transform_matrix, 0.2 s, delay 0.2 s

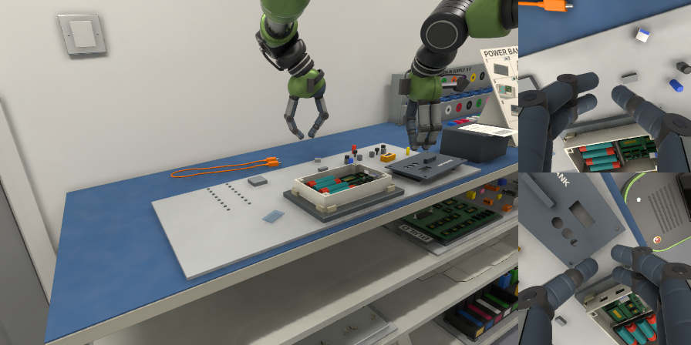R 329 -219 104, -2 1 -100, -89 45 2, 12, tips 0 -15 145, 12 14 147, -12 14 146. L 541 -79 109, 2 4 -100, -37 -93 -4, 12, tips 0 15 146, 12 -14 146, -12 -14 146. Base. Camera -102 370 308, 84 -41 -36, -46 -89 -7
right matrix: -0.450 -0.893 -0.017 0.329 -0.893 0.450 0.007 -0.219 0.002 0.019 -1.000 0.104; gripper: 0.012; thumb: 0.000 -0.015 0.145; index: 0.012 0.014 0.147; middle: -0.012 0.014 0.146
left matrix: 0.931 -0.366 0.019 0.541 -0.366 -0.930 0.036 -0.079 0.004 -0.040 -0.999 0.109; gripper: 0.012; thumb: 0.000 0.015 0.146; index: 0.012 -0.014 0.146; middle: -0.012 -0.014 0.146
base: 0.000 0.000 0.000

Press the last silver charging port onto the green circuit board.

right matrix: -0.557 -0.831 0.004 0.317 -0.831 0.557 0.001 -0.263 -0.003 -0.003 -1.000 0.105; gripper: 0.013; index: 0.012 0.015 0.146
left matrix: 0.931 -0.366 0.019 0.542 -0.366 -0.930 0.035 -0.079 0.005 -0.040 -0.999 0.109; thumb: 0.000 0.016 0.146; index: 0.012 -0.013 0.146; middle: -0.012 -0.013 0.146
